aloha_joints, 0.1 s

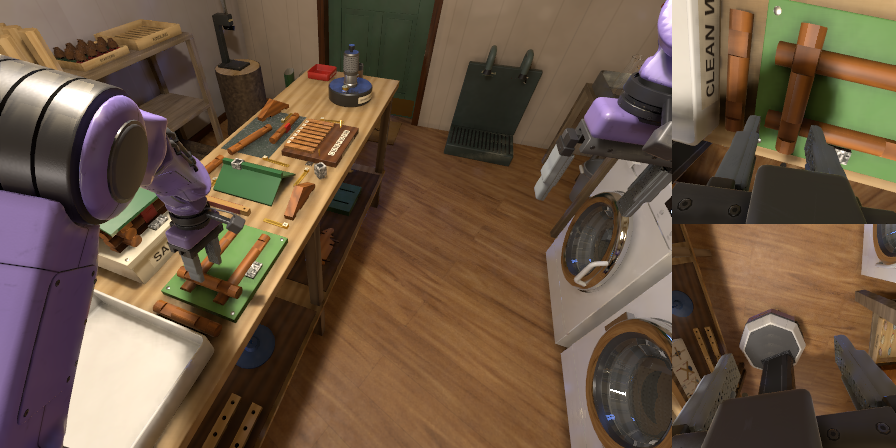R joints 169 20 8 93 8 -95 50, 480 -301 1208, 0 0 -100, -22 -97 0, 94. L joints 137 -9 -17 98 35 -60 69, 485 319 952, -16 5 -99, 95 -26 -16, 46. Torso joints 772. Base. Camera 129 7 1489, 68 7 -73, 10 -100 0
[2.389, -0.163, -0.303, 1.718, 0.609, -1.052, 1.213, 0.49, 2.957, 0.347, 0.139, 1.625, 0.132, -1.660, 0.877, 1.00, 0.772, 0.000, 0.000, 0.000]

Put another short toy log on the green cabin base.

[2.581, -0.160, -0.293, 1.988, 0.592, -0.881, 1.072, 0.49, 2.960, 0.347, 0.139, 1.628, 0.131, -1.659, 0.877, 1.00, 0.772, 0.000, 0.000, 0.000]
